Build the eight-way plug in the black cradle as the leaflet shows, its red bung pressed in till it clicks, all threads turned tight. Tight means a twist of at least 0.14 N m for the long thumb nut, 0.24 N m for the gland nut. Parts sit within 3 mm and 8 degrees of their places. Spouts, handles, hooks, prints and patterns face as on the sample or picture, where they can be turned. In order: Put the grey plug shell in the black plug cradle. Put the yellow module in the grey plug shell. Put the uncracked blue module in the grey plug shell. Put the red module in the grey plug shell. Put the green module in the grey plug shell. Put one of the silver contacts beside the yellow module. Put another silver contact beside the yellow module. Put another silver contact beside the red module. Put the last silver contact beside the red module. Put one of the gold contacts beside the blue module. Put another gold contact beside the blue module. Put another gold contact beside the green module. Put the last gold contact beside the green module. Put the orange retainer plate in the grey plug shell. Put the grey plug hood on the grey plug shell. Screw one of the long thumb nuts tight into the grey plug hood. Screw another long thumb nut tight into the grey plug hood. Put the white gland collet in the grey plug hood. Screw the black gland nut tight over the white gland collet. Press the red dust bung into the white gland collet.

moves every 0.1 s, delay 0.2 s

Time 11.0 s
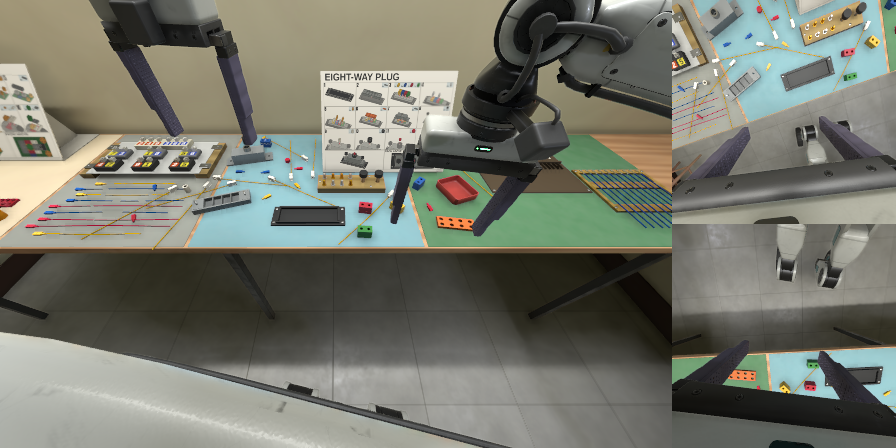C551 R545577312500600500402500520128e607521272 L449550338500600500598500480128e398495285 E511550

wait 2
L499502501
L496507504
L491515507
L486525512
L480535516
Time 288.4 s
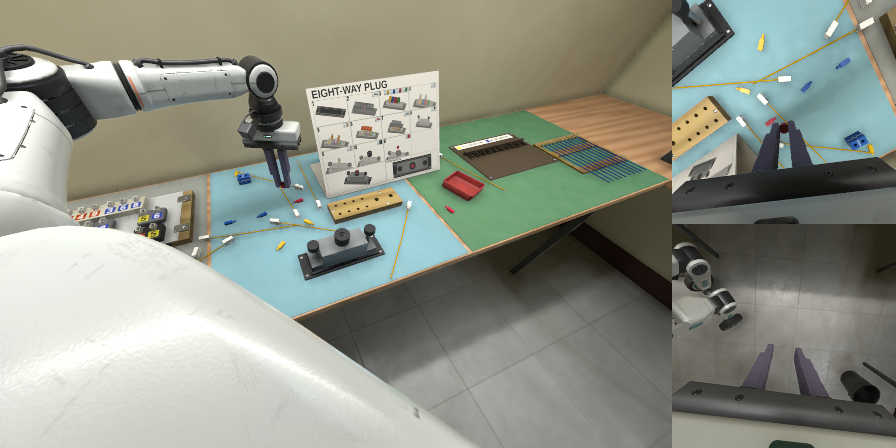C551 R629589237500600500596500529038e622534163 L465605371500600501400500510016e408529323 E531550

L535486459
L535486459e517489507
L536486459e521487508
L536486459e523487508
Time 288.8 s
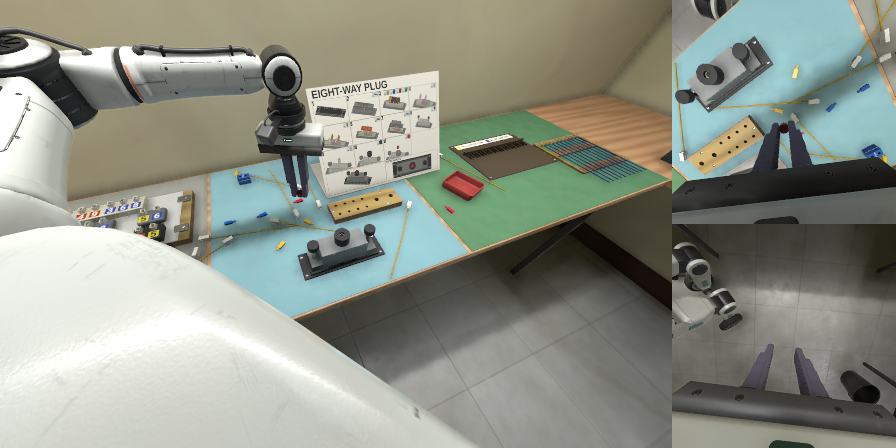C551 R629589237500600500596500529038e622534163 L481598353500600501400500510016e411526324 E531550

L535488459
L534492460
L528501467
L518513479
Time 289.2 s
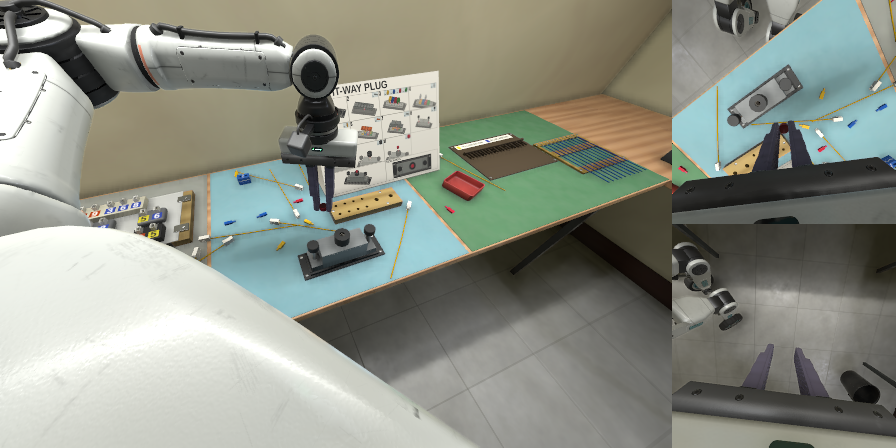C551 R629589237500600500596500529038e622534163 L496592336500600501400500510016e422520328 E531550

L509517490
L503513496
L500507499
hold
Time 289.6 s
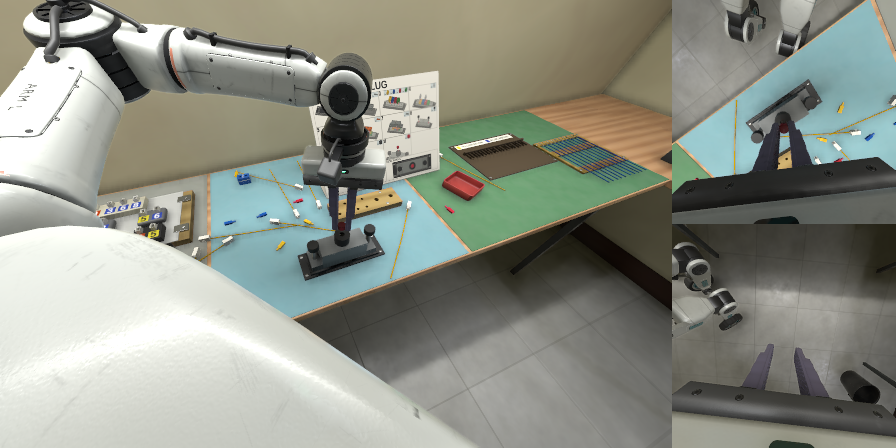C551 R629589237500600500596500529038e622534163 L505595325500600500400500510016e430521331 E531550

hold
L500501500
hold
hold
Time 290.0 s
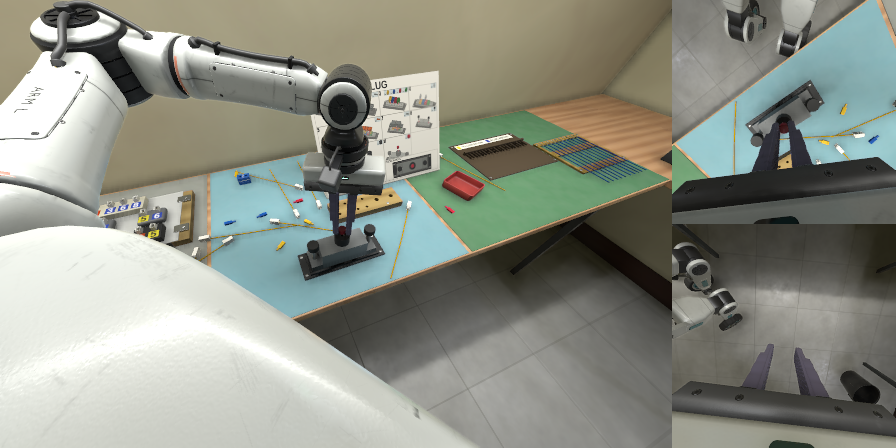C551 R629589237500600500596500529038e622534163 L505597325500600500400500510016e430521331 E531550

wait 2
L500501500
L500505500
L500509500e502499500
L500511500e502502501
L500515500e502507502
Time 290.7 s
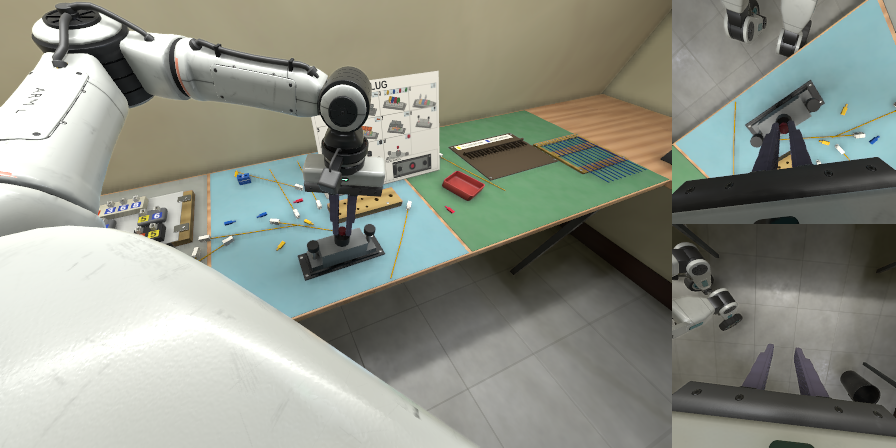C550 R629589237500600500596500529038e622534163 L505598325500600500400500510016e430522331 E531550

L500518500e502506501
L500519500e501507501
hold
L500517500
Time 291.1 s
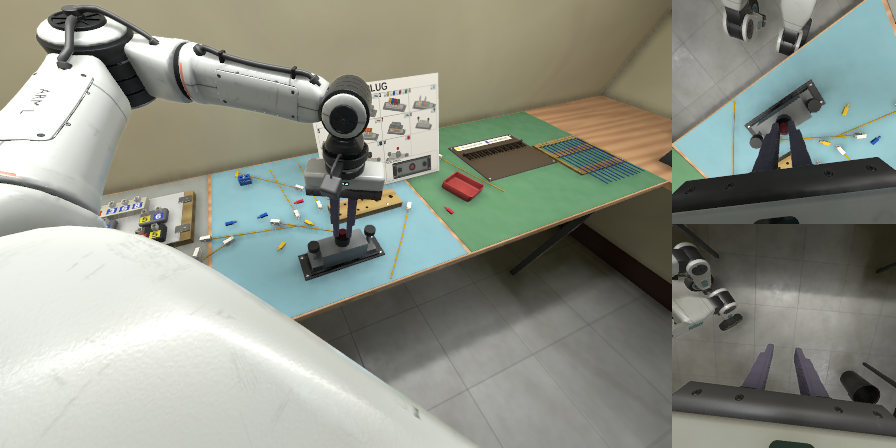C550 R629589237500600500596500529038e622535164 L505600326500600501400500510016e431522332 E531550

L500512500
L500506500
L500504500
L500502500499500500500
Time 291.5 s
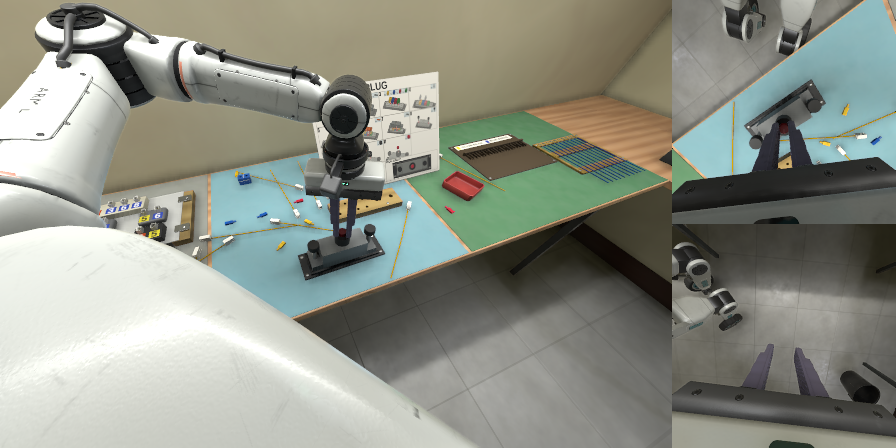C550 R629589237500600500596500529038e622535163 L505600326500600501400500510016e431522331 E531550

hold
hold
L500500500
L500498500
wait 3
